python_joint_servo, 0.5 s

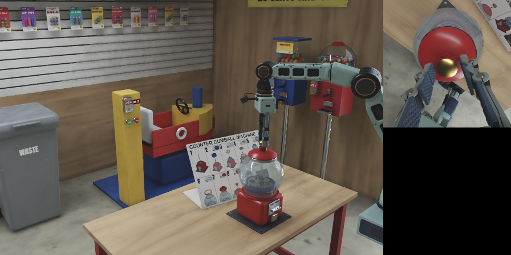R joints -42 24 -21 70 9 89 148, 481 250 1093, -2 0 -100, 82 -58 -2, 44. Torso joints 263. Base. Camera -413 1361 1604, 73 -60 -31, -64 -77 0
arm.servo_j([-0.740, 0.414, -0.361, 1.227, 0.151, 1.547, 2.588])
arm.gripper.move(0.044)
torso.move(0.263)
base.move(0.000, 0.000, 0.000)

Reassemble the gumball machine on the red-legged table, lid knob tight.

arm.servo_j([-0.618, 0.400, -0.174, 1.231, 0.080, 1.535, 1.579])
